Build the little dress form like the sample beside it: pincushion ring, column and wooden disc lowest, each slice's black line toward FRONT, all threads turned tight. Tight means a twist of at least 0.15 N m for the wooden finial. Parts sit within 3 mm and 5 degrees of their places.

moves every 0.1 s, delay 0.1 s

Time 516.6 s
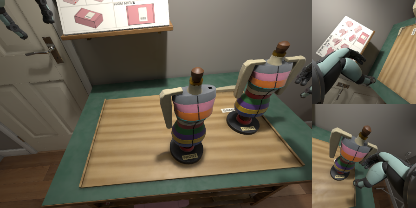C544 R592563326484598509548500588046t513510604i518569605m504569605e623543239 L437518333507598516461518410052t512493604i518428606m503429605e377523268 E518531

R549531506502515503500
R548531507503514503500
R547531508503514503500
R547531509503514502500
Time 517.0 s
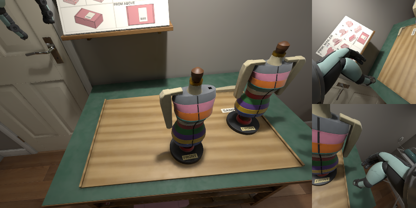C544 R616580330481597517568500574046t513510604i518569605m504569605e626551234 L437518333507598516461518410052t512493604i518428606m503429605e377523268 E518531

R547532510503514502500
R546533511503514502500
R545533510504514502500
R543533510504514501500
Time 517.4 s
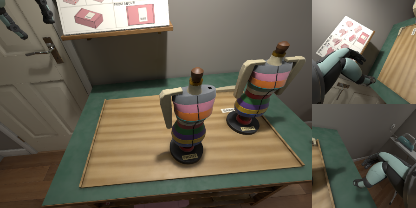C544 R634592334482596523580501560046t513510604i518569605m504569605e625558235 L437518333507598516461518410052t512493604i518428606m503429605e377523268 E518531

R539532510503512501500
R530529509502507500500
R521526507502503500500
R511521504
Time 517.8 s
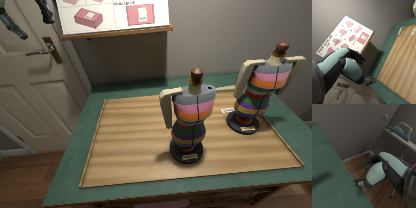C544 R653609339484594529589501546046t513510604i518569605m504569605e622565241 L437518333507598516461517410052t512493604i518428606m503429605e377523268 E518531

R504515502
R500507500
R499501499500501499500
hold
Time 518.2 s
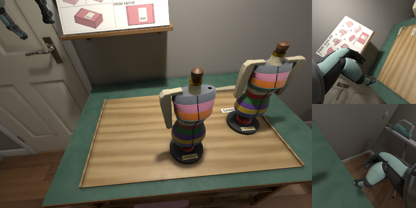C544 R655615339484594530589501545046t513510604i518569605m504569605e619569244 L437518333507598516461518410052t512493604i518428606m503429605e377523268 E518531

R498498500500500500500
hold
B500499501
B501493508
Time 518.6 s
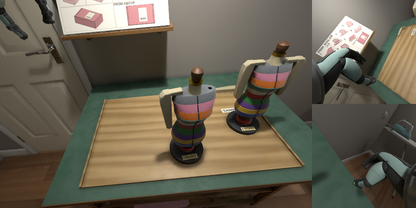C544 R655615340484594530589500545046t513510604i518569605m504569605e619569244 L437518333507598516461517410052t512493604i518428606m503429605e377523268 E518531

B503481520
L503498498 B506467534
B509455546
R505502498 B511447555
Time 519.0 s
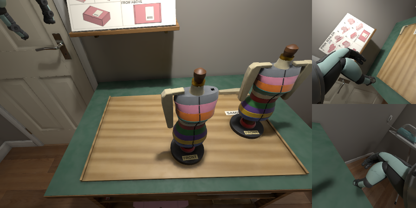C544 R656614340485594530589500545046t513510604i518569605m504569605e622569244 L437519333508598516461518410052t512493604i518428606m503429605e380523268 E518531

B512443560
B513441562
B512443561
B511449555
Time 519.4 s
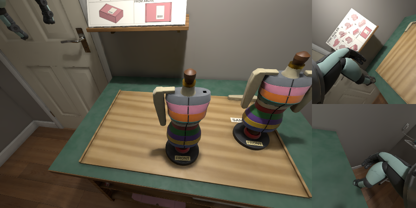C544 R655615340484594530589500545046t513510604i518569605m504569605e619569245 L437518333507598516461518410052t512493604i518428606m503429605e377523269 E518531

B509457545
B506468533
B503482520
B501492509
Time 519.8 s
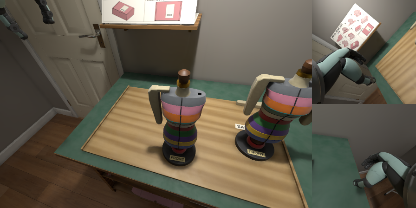C544 R654615340484594530589501545046t513510604i518569605m504569605e617569243 L437518333507598516461517410052t512493604i518428606m503429605e375523269 E518531

B498489511
B494478524
B492464539
B491452550
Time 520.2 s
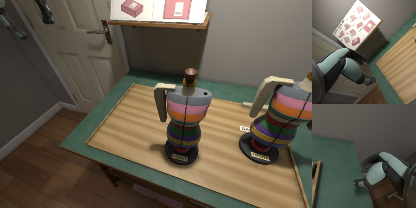C544 R656614339485594530589500545046t513510604i518569605m504569605e621569241 L437519332508598515461517409052t512493604i518428606m503429605e379523269 E518531

B490445557
B489441562
B489441562
B490445559
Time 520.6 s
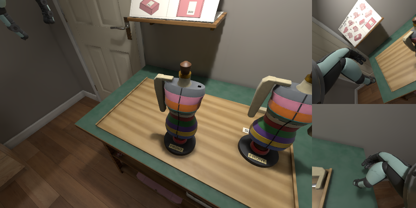C544 R655615340484594530589501545046t513510604i518569605m504569605e617569243 L437518333507598516461518410052t512493604i518428606m503429605e375523273 E518531

B491453551
B493463540
B495475527
B497488514
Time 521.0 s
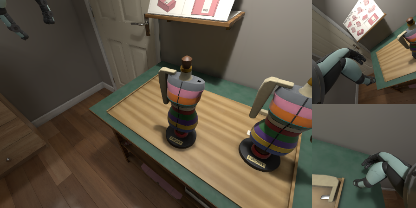C544 R654615340484594531589501545046t513510604i518569605m504569605e617569245 L437518333507598516461518410052t512493604i518428606m503429605e375523271 E518531

B496493509
B491487517
B484475531
L505494491501500500500 B477464543
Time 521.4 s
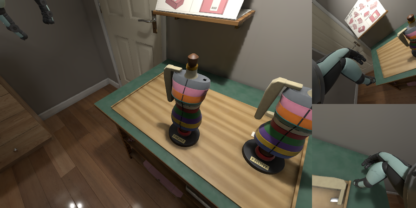C544 R655614339485594530589500545046t513510604i518569605m504569605e621569241 L437519332508599515461517409052t512493604i518428606m503429605e379522268 E518531

B472456552
B469451559
B468449562
B469451560
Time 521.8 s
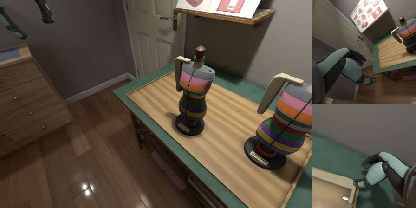C544 R655614340484594531589500545046t513510604i518569605m504569605e620569244 L437518332507598517461518410052t512493604i518428606m503429605e377523268 E518531

B472455555
B476462546
B481472535
B489483521
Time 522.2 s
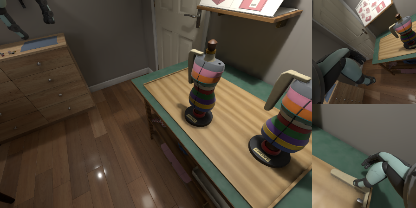C544 R655615340484594531589501545046t513510604i518569605m504569605e618569245 L437518333507598516461518410052t512493604i518428606m503429605e376523272 E518531

hold
hold
hold
hold
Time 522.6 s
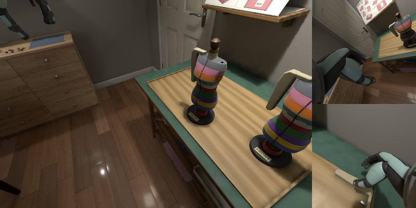C544 R655615340484594530589501545046t513510604i518569605m504569605e619569244 L437519333507598516461517409052t512493604i518428606m503429605e377523268 E518531

hold
hold
hold
hold
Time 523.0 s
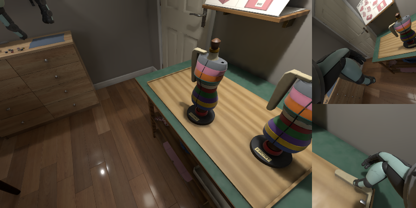C544 R655614340484594530589500545046t513510604i518569605m504569605e619569244 L437518332507598516461518410052t512493604i518428606m503429605e377523268 E518531

hold
hold
E496500
E476500
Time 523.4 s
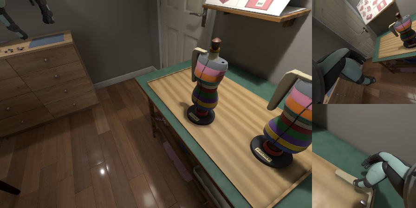C544 R655615340484594530589500545046t513510604i518569605m504569605e619569244 L437518332507598516461518410052t512493604i518428606m503429605e377523267 E518531

E446500
E417500
E401500
E407500
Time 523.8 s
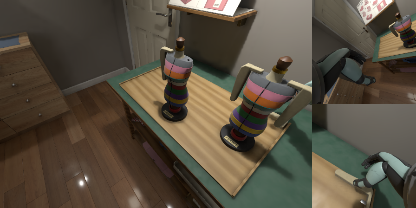C545 R625615373478594526576500564046t513510604i518569605m504569605e613569271 L414518315504598517483518403052t512493604i518428606m503429605e371523238 E504531

E432500
hold
hold
hold
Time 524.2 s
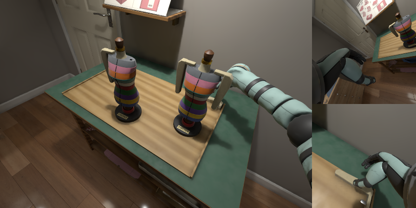C544 R580615402471594519556500583046t513510604i518569605m504569605e596569301 L394518288499598518511518402052t512493604i518428606m503429605e374523202 E488531

hold
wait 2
R500500498
R501508496
R502517495
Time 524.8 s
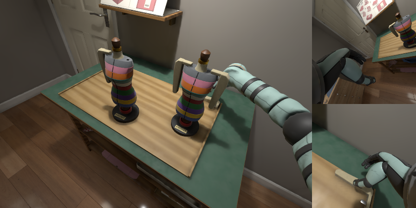C544 R579615403471594518555500584046t513510604i518569605m504569605e596569302 L393518287498598518512518402052t512493604i518428606m503429605e374523201 E487531

R501523495501499500500
R501526496
R501522497
R500515498
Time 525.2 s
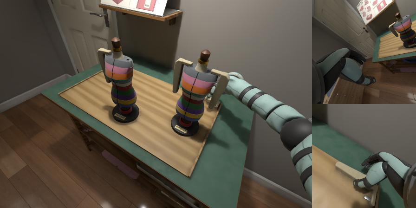C544 R579625401471594519554500584046t513510604i518569605m504569605e596574301 L393518287498598518512518402052t512493604i518428606m503429605e374523201 E487531

R500506499
hold
hold
hold
hold
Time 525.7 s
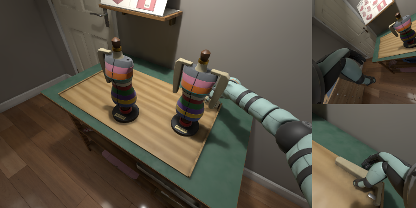C544 R579629401471594519554500584046t513510604i518569605m504569605e594576301 L393518287498598518512518402052t512493604i518428606m503429605e374523201 E487531

R500499498
R499498498
hold
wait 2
R501500499t500506500i500495500m500495500
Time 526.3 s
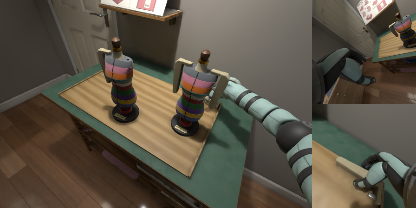C544 R579629401471594519554500584046t513510604i518569605m504569605e594576301 L393518287498598518512518402052t512493604i518428606m503429605e374523201 E487531

R501501499499501500500
Ri500495500m500495500
R500498499500500500500t500504500i500495500m500495500
Rt500504500i500495500m500495500
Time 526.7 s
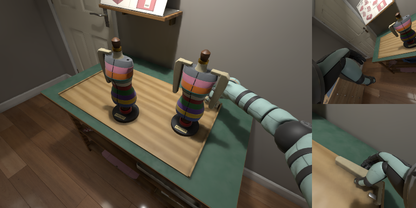C544 R579630401471594518555501584036t513515605i518564605m504564605e594576301 L393518287498598518512518402052t512493604i518428606m503429605e374523201 E487531

Rt500504500i500495500m500495500
Rt500504500i500495500m500495500
Rt500504500i500495500m500495500
Rt500502500i500495500m500498500
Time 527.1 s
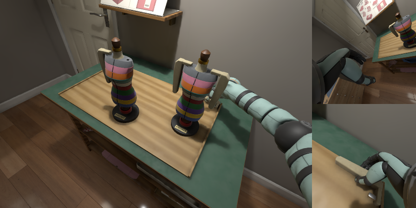C544 R579630401471594518555500584026t513519605i518558605m504558605e594576301 L393518287498598518512518402052t512493604i518428606m503429605e374523201 E487531

Rt500501500i500499500
Rt500507498i500497499m500498499
Rt501514497i499493498m500496499
Rt501518495i499490497m500494498
hold
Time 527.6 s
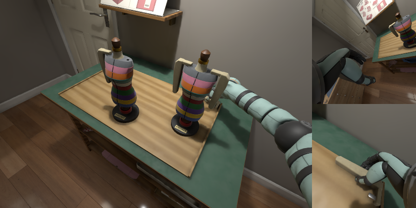C544 R579630401471594518555500584023t513521604i518556605m504557605e594576301 L393518287498598518512518402052t512493604i518428606m503429605e374523201 E487531

R500497498i500489497m500493498 Lt500496500i500502500m500503500
R500486498 Lt500495500i500504500m500504500
R501472499 Li500504500
R502458497 Li500501500m500501500
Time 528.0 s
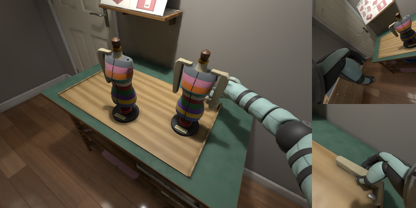C544 R579628401471594518555500584022t513521604i518555605m504557605e595575301 L393518287498598518512518402047t513490604i517430606m503431605e374523201 E487531

R501447494500499500500 Lt500493500i500504500m500502500
R502440492499495499500 Lt500499500i500501500m500501500
R504437489498491497500e513469497 Lt500494499i500505499m500503499
R505436485497486496500 Lt500502500i501500500m501500500
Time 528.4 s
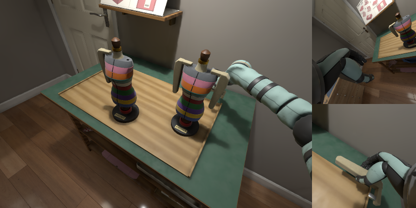C544 R580607399472594517552500585022t513521604i518555605m504557605e601566299 L393518287498598518512518402039t513485605i517434606m503433605e374523201 E487531

R505435482497483495500 Lt500503500i500499500m500499500
R504435478497480494500
R504436475497478493500
R504438471497477492500
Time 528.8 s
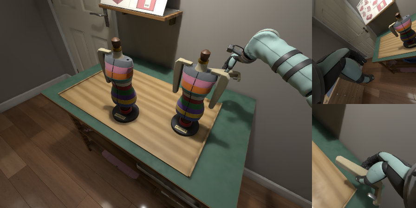C544 R581583393475597509534500594022t513521604i518555605m504557605e607553296 L393518287498598518512518402040t513487604i518434605m503434605e374523201 E487531

R503441468498475491500
R501445466499474490500
R500449464499473490500
R498455463500473490500
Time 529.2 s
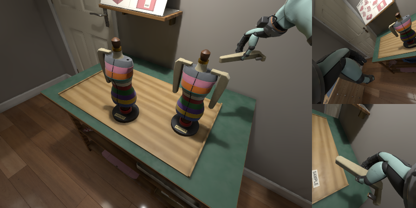C544 R583554378489599499494501600022t513521604i518555605m504557605e610542292 L393518287498598518512518402042t513488604i517434605m503433605e374523201 E487531

R496460463502473491500
R494465463502473491500
R493469462503473491500
R491475462504473492500
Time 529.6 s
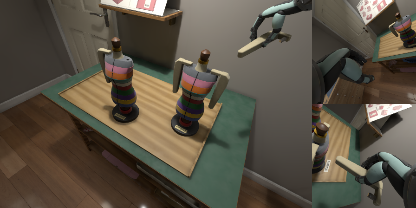C544 R582537363505600500456502590022t513521604i518555605m504557606e613535287 L393518287498598518512518402042t513488604i517434605m503433605e374523202 E487531

R489479462505473492500
R487483463506473493500
R486487464506473494500
R484491464506473495500
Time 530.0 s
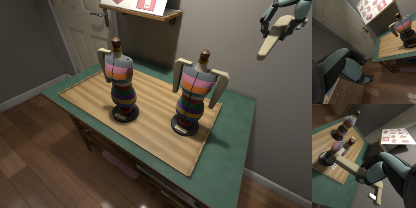C544 R577528347515598513424503565022t513521604i518555605m504557606e617532281 L393518287498598518512518402042t513488604i517434605m503433605e374523202 E487531

R482495464507473495500
R481499465508473496500
R481501468508475497500
R488501480504484499500
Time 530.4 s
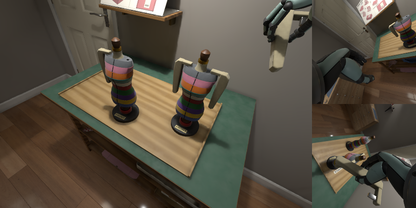C544 R569526332515594531405505531022t513521604i518555605m504557606e621531274 L393518288498598518512518402042t513488604i517434605m503433605e374523202 E487531

R496500492
hold
hold
hold
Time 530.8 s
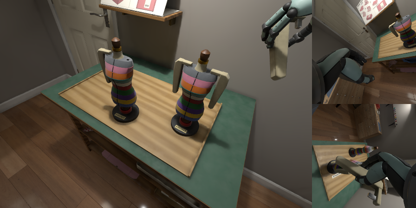C544 R566527328512593536402505518022t513521604i518555605m504557606e622531271 L393518288498598518512518402042t513488604i517434605m503433605e374523202 E487531

hold
L499498497
hold
hold
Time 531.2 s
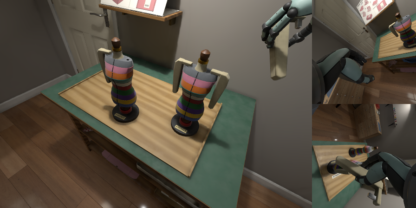C544 R566527328511593536402505518022t513521604i518555605m504557606e622531271 L393518287498598518512518402042t513488604i517434605m503433605e374523201 E487531

hold
R490504486505488499500
R479509472509477499500 L500499498
R473513468509474500500e507514494
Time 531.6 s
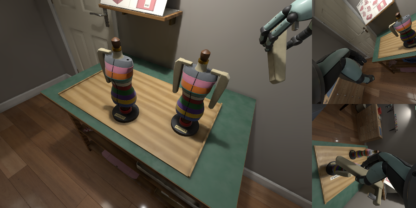C544 R563528324508591541400506506022t513521604i518555605m504557606e623531269 L393518287498598518512518402042t513488604i517434605m503433605e374523201 E487531

R472516468509473501500e501532517 L501499498500501500500
R472521472509473502500 L506502506500505500500
R469524474509473502500 L512504513500510501500
R466526474509473503500 L519507518500515501500
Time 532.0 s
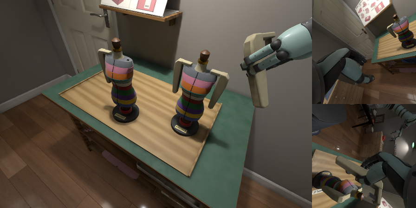C544 R550536312488584553406507468022t513521604i518555605m504557606e625541272 L395519289499598518506518402042t513488604i517434605m503433605e374523203 E487531

R465528475508473504500 L525509521501519501500
R463531477508472506500 L531512523501522501500
R460534479508472506500e478545526 L535514524501524501500
R458538482507473507500e471546524 L537517523501525501500
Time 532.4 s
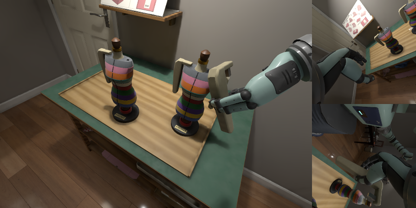C544 R535548304464576554422508438022t513521604i518555605m504557606e619558282 L405524298502598518481518403042t513488604i517434605m503433605e371527215 E487531

R456539484506473507500e463553524 L539518520501525501500
R454540486505473508500e455557520 L540520516502525501500
R453542489505474508500e451557512 L540522513502526500500
R452542493504475508500e449553505 L540524509502526500500
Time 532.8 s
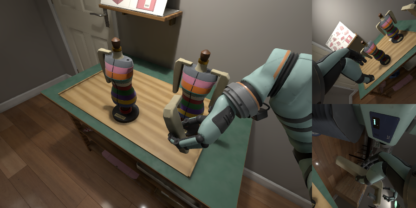C544 R515565297437566541452508413022t513521604i518555605m504557606e604580292 L422532307507598518446518418042t513488604i517434605m503433605e371535232 E487531

R452541497503476508500e448547500 L541525505502525500500
R452540502503479508500 L542527501501525501500
R454537506502482507500 L543530498501525501500
R460529508501488504500 L543532494502525500500
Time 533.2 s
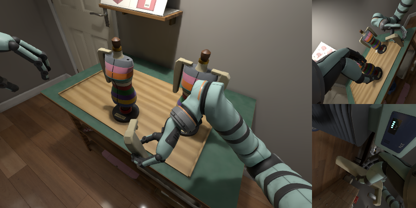C544 R491585296418555515487509401022t513521604i518555605m504557606e582600292 L443546309512598515416519449042t513488604i517434605m503433605e374545246 E487531

R468522509501493502500 L542532490502525499500
R474516509 L539532487501524499500
R479511509 L535532484501523500500
R488505505 L528527483501520500500
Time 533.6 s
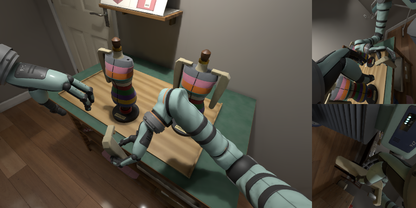C544 R477594300415552507497509400022t513521604i518555605m504557605e568605292 L460561305518598512403520484042t513488604i517434605m503433605e381557258 E487531

L520522485501515500500
L513517489501510500500
L508513493500506500500
L503506497
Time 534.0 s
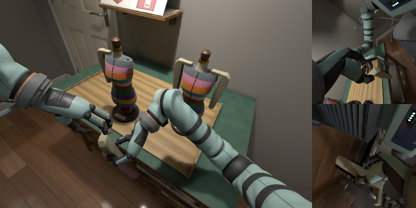C544 R475595301415552508497510401022t513521604i518555605m504557606e565605292 L468570299520597509402520505042t513488604i517434605m503433605e385566262 E487531

hold
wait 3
L501499499
R501499500
hold
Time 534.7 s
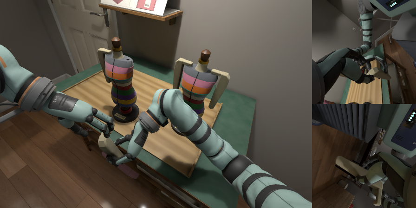C544 R475595301415552508496510401022t513521604i518555605m504557606e565606292 L468572299520598509402520505042t513488604i517434605m503433605e386567262 E487531

hold
hold
L502506501500501499500
L504514502
